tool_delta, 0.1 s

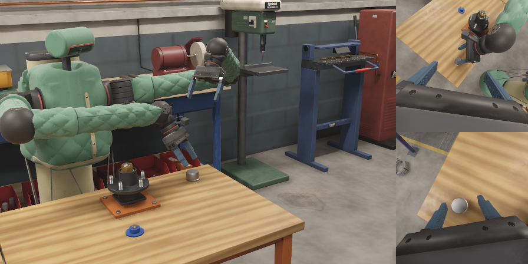R -43 607 1586, 51 84 -20, -38 1 -93, 71. L 11 391 1689, -29 81 -51, -85 1 52, 110. Base. Camera 1515, -1 30 95, 100 2 0

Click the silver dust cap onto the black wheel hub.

R497486516502505495500 L500500500 B500500500
